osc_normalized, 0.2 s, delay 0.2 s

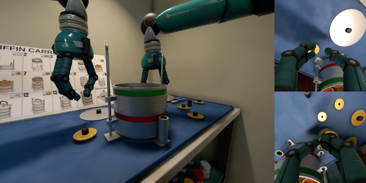R 513 -238 89, -3 -9 -100, -30 -95 9, 3, tips 0 -10 145, 12 9 147, -12 10 146. L 489 11 107, 0 0 -100, 70 -71 0, 20, tips 0 19 146, 12 -18 147, -12 -19 146. Base. Head -22 9. Camera 186 -34 153, 92 -36 -16, -37 -93 0

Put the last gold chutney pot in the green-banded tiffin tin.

[-0.060, 0.088, 0.215, 0.016, -0.003, 0.393, 1.00, 0.000, 0.000, 0.000, 0.000, 0.000, 0.000, 0.000, 0.000, 0.000, 0.000, 0.000, 0.000, 0.000, 0.000, 0.000, 0.67, 0.000, 0.000, 0.000, 0.000, 0.000, 0.000, 0.000, 0.000, 0.000, 0.000, 0.000, 0.000, 0.000, 0.000]
